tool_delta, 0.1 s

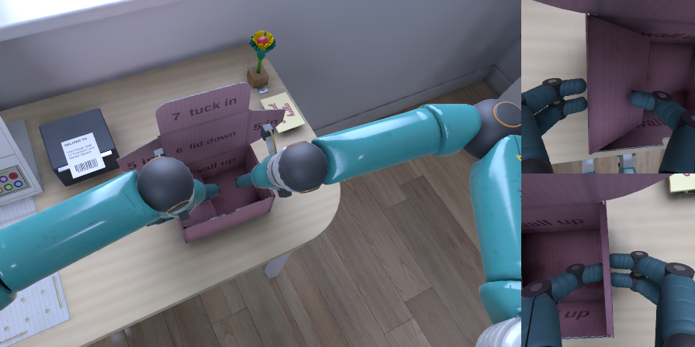R 72 687 362, -17 90 41, 92 0 39, 2, tips 0 -11 128, 12 8 130, -12 8 129. L -72 687 289, 1 96 29, 92 -13 37, 44, tips 0 32 130, 12 -30 131, -12 -30 131. Base. Camera 746, 9 88 47, 99 -11 0

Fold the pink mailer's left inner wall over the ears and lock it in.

R497501505500499500498t500511494i500490494m500489493 L500498505514501500501t500500500i500500500m500500499 B500500500
